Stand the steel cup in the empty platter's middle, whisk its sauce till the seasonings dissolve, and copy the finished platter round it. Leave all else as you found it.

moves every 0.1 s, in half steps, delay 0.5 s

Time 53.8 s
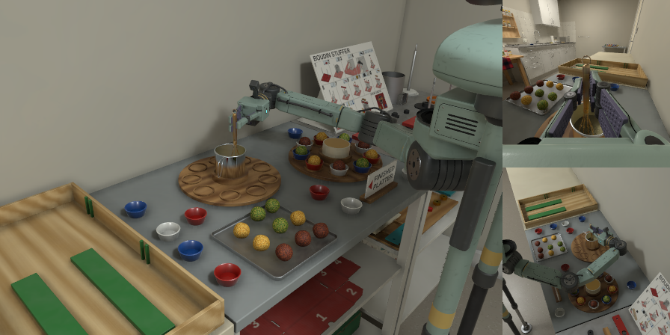C527 R491611543461504408408500539011e592617553

R490428475
R494410482
R500396490
R498398491504498501500e487442501
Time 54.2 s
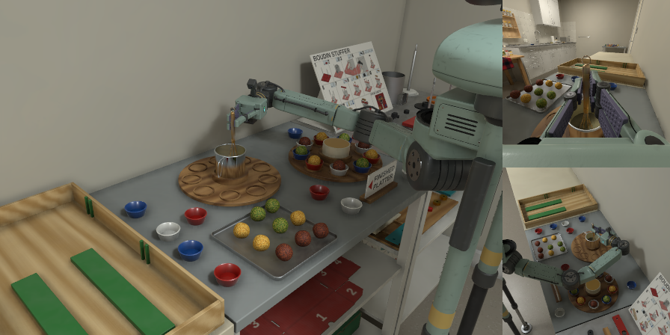C527 R490611544461503408408500539011e590617553

R474434471519488505500e451434492
R450476446537478509500e416430481
R435506432545472509500e399436468
R433514432547472510500e395442459
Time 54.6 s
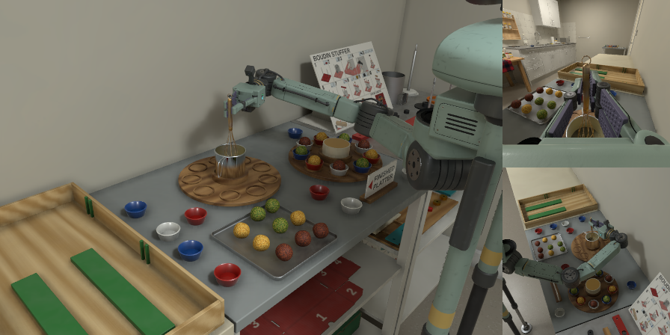C527 R488598540461504408408500539011e590610554

R437518432547474510500e405444453
R437520432549474510500e411440445
R435524438548472512500
R431530446548472512500
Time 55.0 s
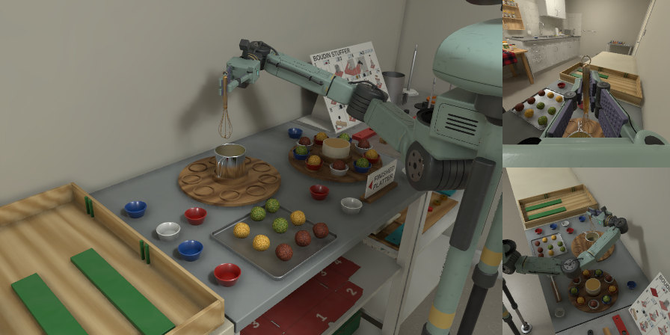C527 R484583534469516406405492530011e581597552

R425542452549474510500
R427552463549474510500
R435562471549474510500
R442574475549474510500
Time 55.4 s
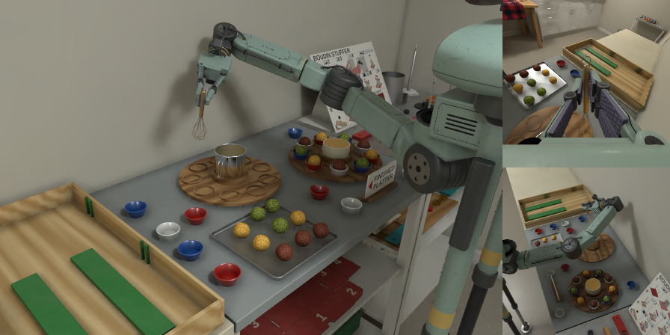C527 R470587519485546412402478505011e560584542

R451586483550472513500
R461592490550472513500
R474596498548472512500
R484598500549474510500
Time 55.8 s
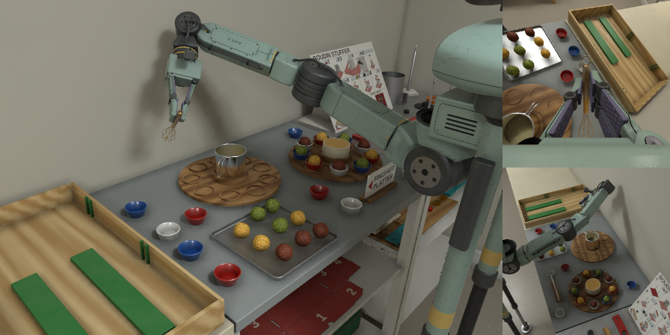C527 R455595509497573431406474476011e538577522

R491598504547474510500
R497594503545474511500e518496525
R499586504533480508500e516498518
R500568502517490504500
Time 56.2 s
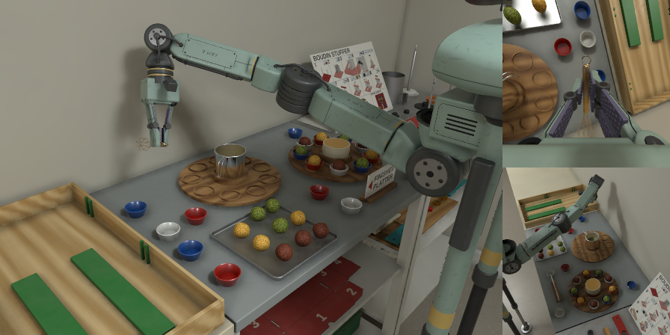C527 R445612505501592461416480450011e530577512

R500542500508496502500
hold
hold
hold
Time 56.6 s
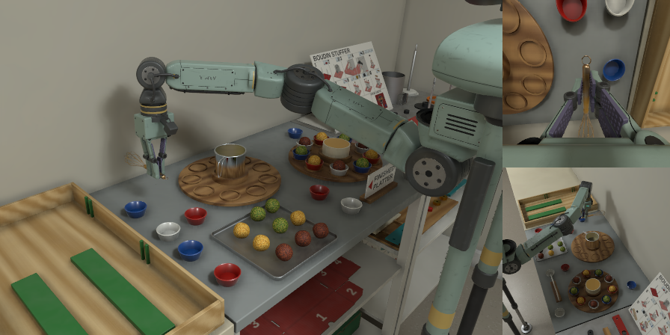C527 R442633505499600495429496430011e533578516

hold
hold
hold
R500518500
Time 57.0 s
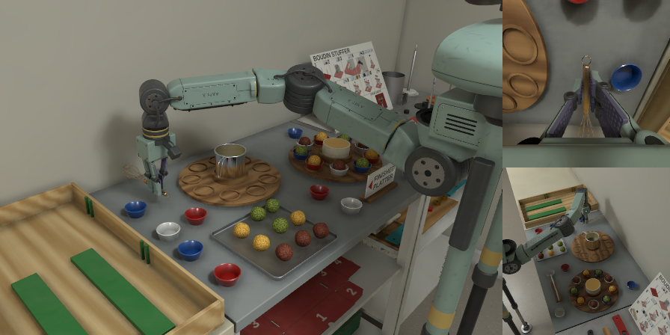C527 R442643505496600504433500426011e533579518

R500536500498500500500
R500540500
R500530500
R500518500
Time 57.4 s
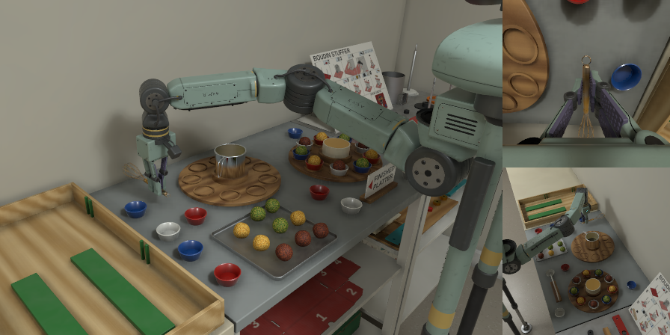C527 R442642505496600504433500426011e534579518

R500510500500500502519
hold
R500500500500500500500
hold
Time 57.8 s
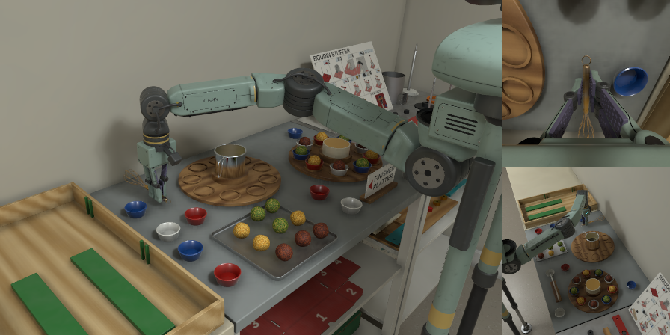C527 R442648505497600503433500426011e533582518

hold
hold
R500496498
R495470495500498500500
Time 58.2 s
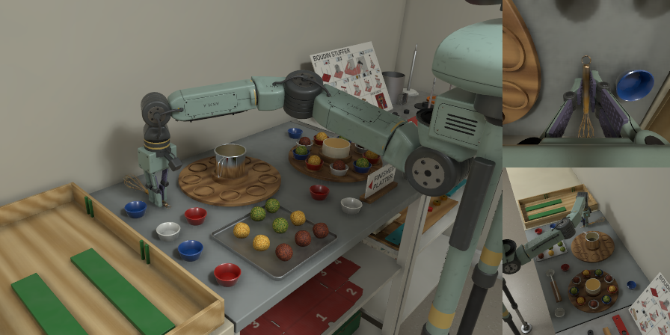C527 R442651505496600503433499426014e533583519

R489442487499492498540
R473432468499482498500
R456442452497472495500
R450456444497468495500
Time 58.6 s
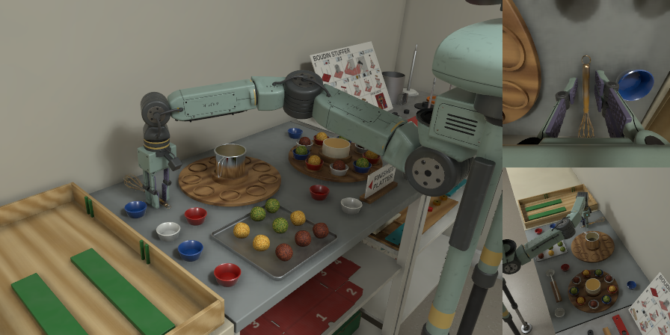C527 R442651505496600503433499426030e533583519

R453468449497470495500
R471482468499482498500
R487498484
hold
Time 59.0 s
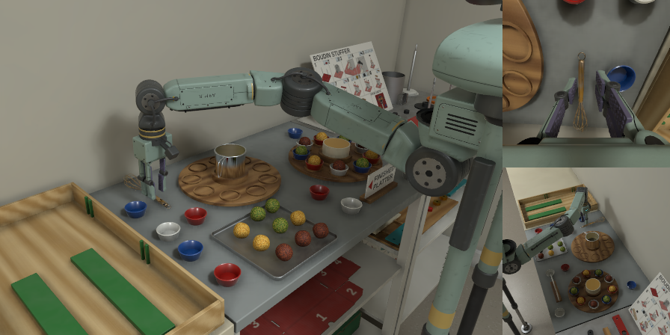C527 R439641502497600502437499422035e531580514

hold
hold
hold
R498522500502500500500
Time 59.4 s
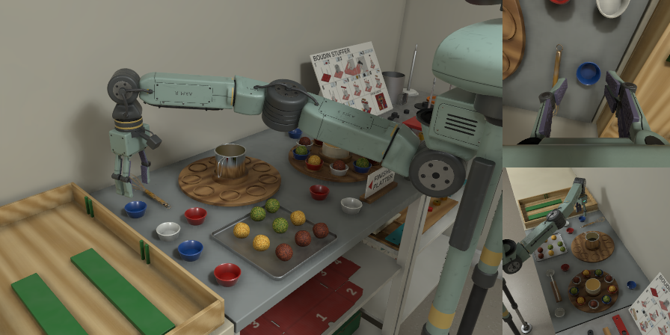C527 R430634492501600499454499411069e520583495

R498544500
R498554501
R500546502
R500540500
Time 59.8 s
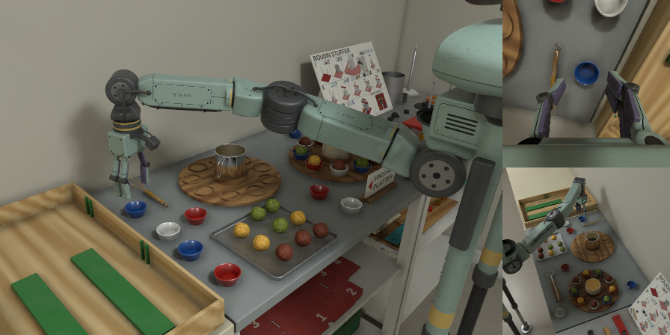C527 R430634492500600499454499411070e520583495

R500532498
R498522500
R500514500500500500483
hold
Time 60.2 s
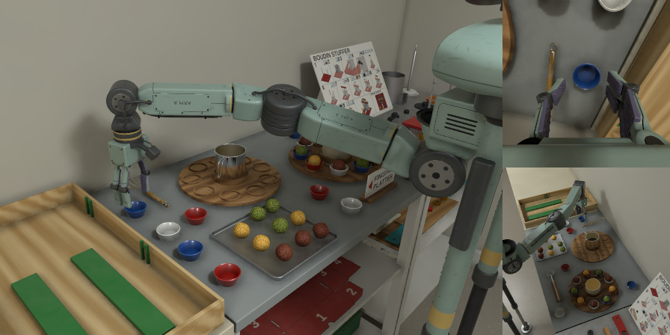C527 R430641492500600500454500411070e520586496

hold
hold
hold
hold
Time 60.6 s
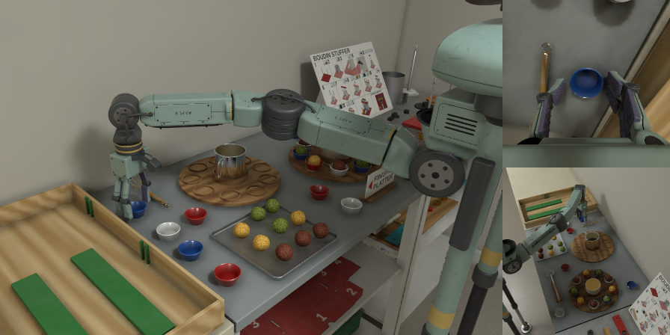C527 R430648492500600500454500411070e520589498

R500496500
R503474505500504502500
R509450513500510502500
R525446533500530500500
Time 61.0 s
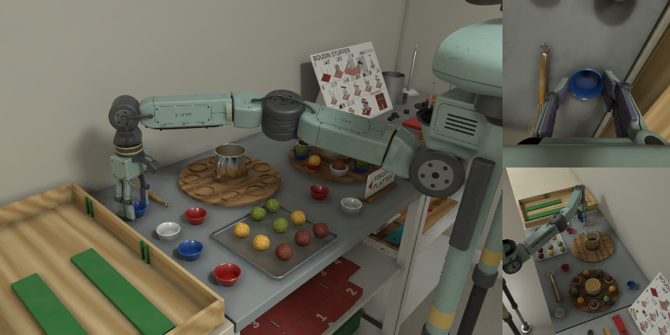C527 R430649492500600500454500411056e520589498

R539460549500548500500
R546478563500558500500
R547488566500560500500
R548494564499558498500e545474552
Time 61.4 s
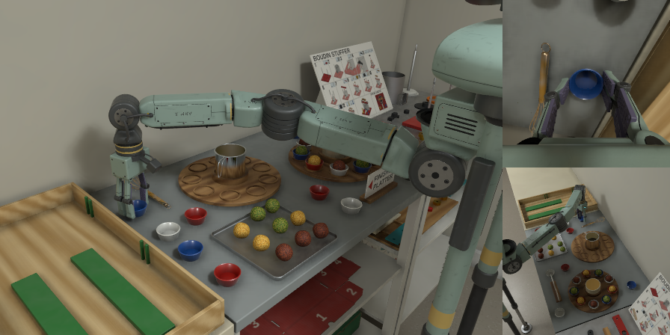C527 R430647492500600500453500412054e520588499

R548496564499558498500e547476549
R547494566500560500500
R550496564500562500500
R548496564498560500500
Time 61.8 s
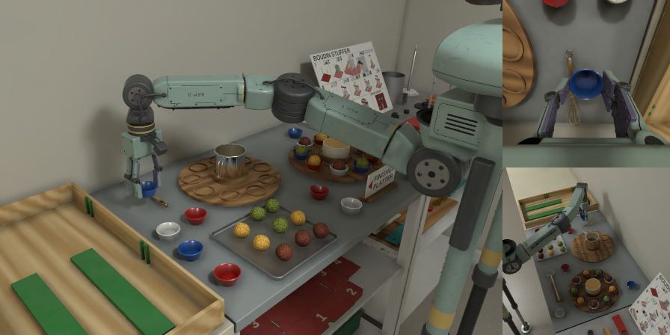C527 R437638502499600501429500430054e527581510

R548496564498558500500
R545500561500556500500
R541506551500548498500
R523508531500528498500
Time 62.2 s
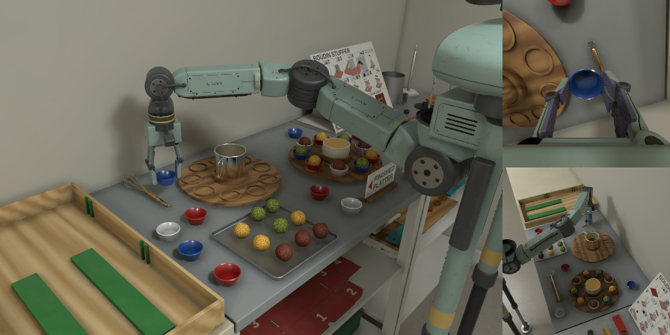C527 R447637515499600501406500467054e537576521

R509510513
hold
R500502500500500500500
hold
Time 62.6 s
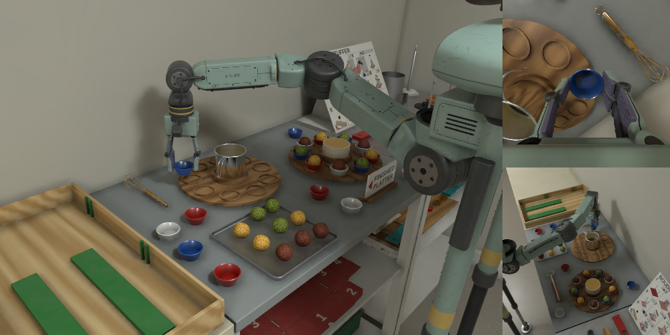C527 R456637527499600500400499504054e548573530

hold
R500516500
R499530498
R499534498498500500500
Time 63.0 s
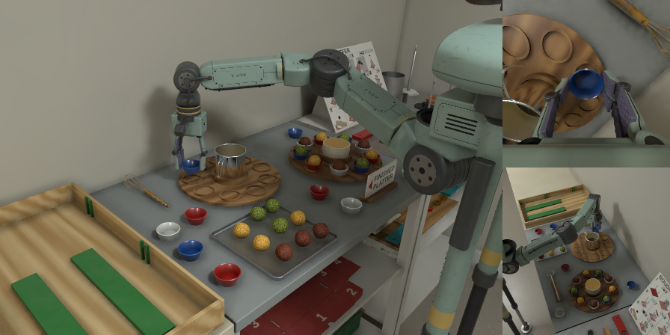C527 R460638533500600500402500522054e551572532

R498524500
R500516500
R500508500500500500510
hold
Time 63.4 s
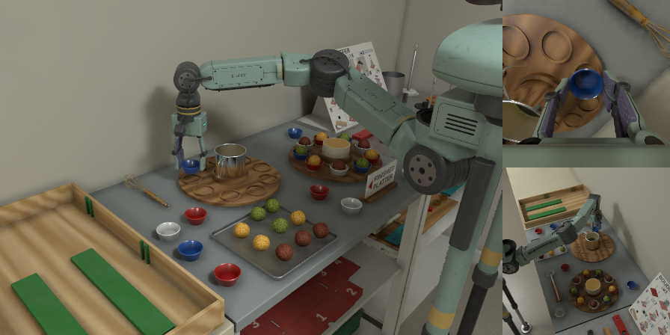C527 R460639533500600500402500522054e550573532

hold
hold
R500496498
R499472487
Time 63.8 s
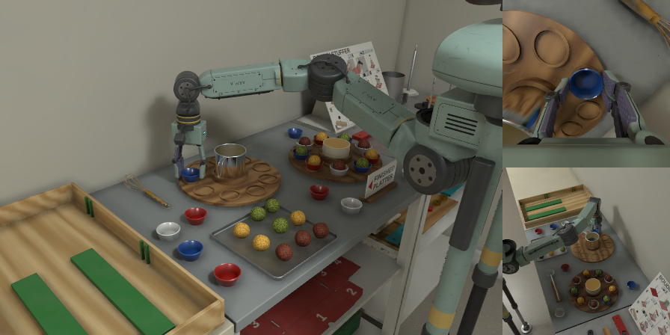C527 R460645532500600499402500522054e550576533

R498448468500500500506
R493450430e493480486
R488466392e482490481
R487484373e472508481
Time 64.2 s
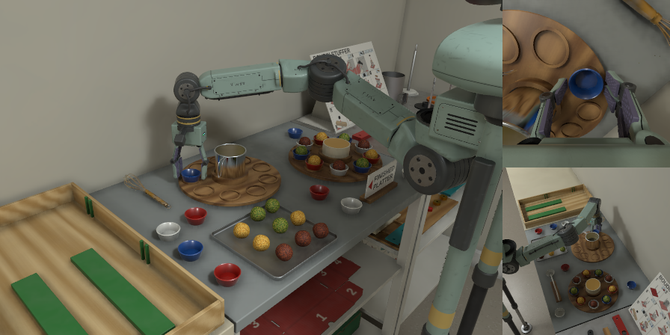C527 R460645532500600499402500522064e550576533

R486488367e466508473
R486492367500500500500e462498464
R487492373
R488492377
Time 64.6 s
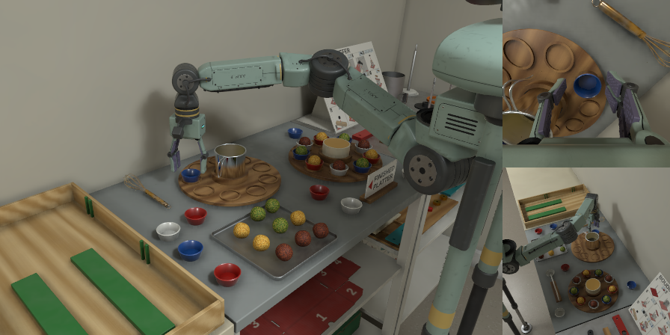C527 R459637525500600500402500522070e550572531

R490494392
R490496407e464516464
R493500422e468524471
R494504451
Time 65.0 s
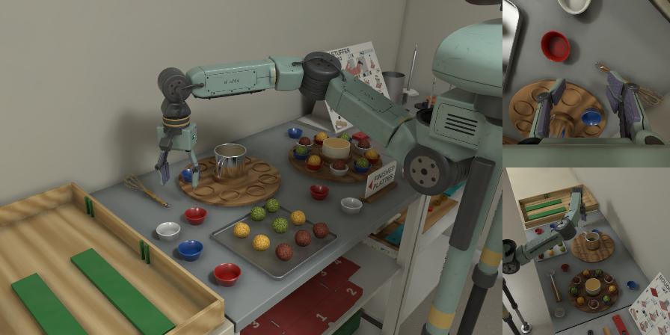C527 R456634498500600500402500522070e543572525

R497504479
R499502496
hold
hold
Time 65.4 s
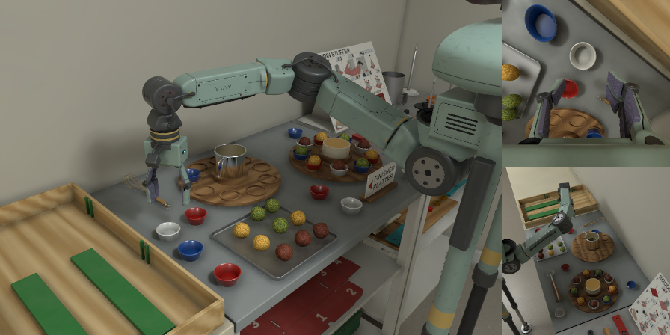C527 R454633474500600500402500522070e535572516

hold
R504524501
R506546501
R505556503
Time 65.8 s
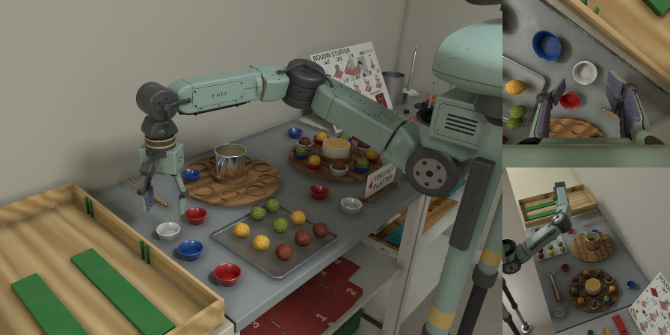C527 R453634468500600500402500522070e532574513

R501548502
R500540500
R502532499
R500522500
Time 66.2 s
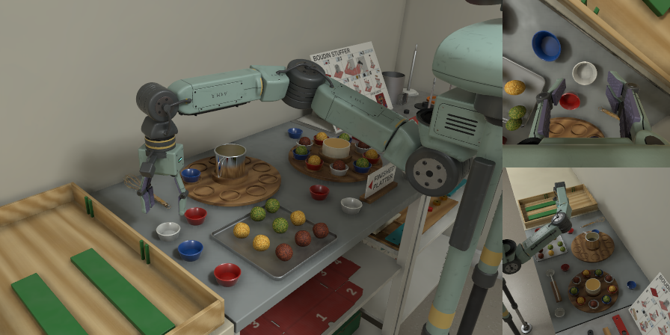C527 R454635468500600500402500522070e532575513

R500512500500500500482
hold
hold
R500500500
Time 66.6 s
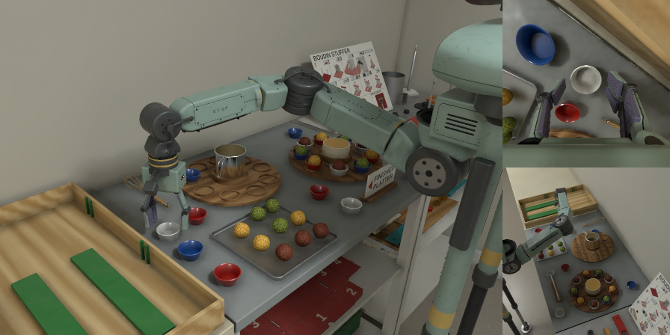C527 R454646468500600500402500522070e531580515

hold
hold
R500496502
R501476504
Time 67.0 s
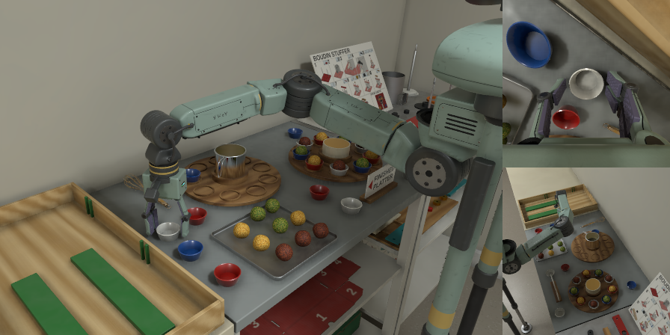C527 R454649468500600500402500522068e531581515

R501452513
R504440542
R508442576
R511452606
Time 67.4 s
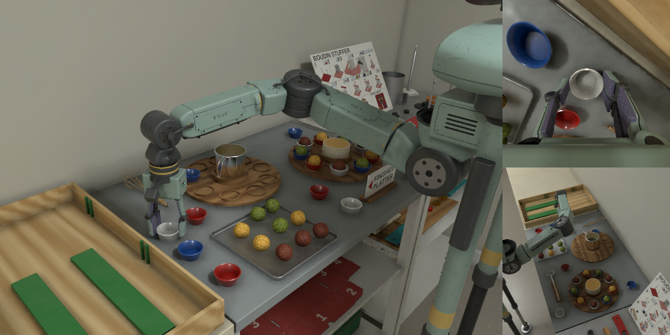C527 R454649468500600500402500522054e531581515

R511464618
R511470627
R511472627
R512472625
